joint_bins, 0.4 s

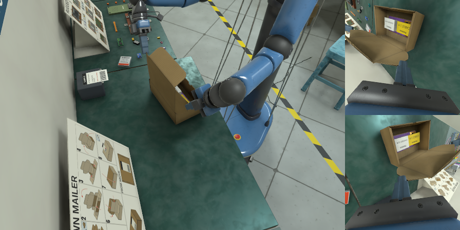R joints 4 13 91 38 -93 4, 558 -111 180, 19 61 -77, -2 79 61, 0. L joints 22 14 90 40 -101 -6, 542 253 180, 24 -59 -78, -4 79 -61, 0. Torso joints 790. Base. Camera 855 728 870, -27 -54 -80, -88 47 -2

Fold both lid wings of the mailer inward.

113 108 153 125 133 142 0 119 105 157 129 128 139 0 128 128 128 128
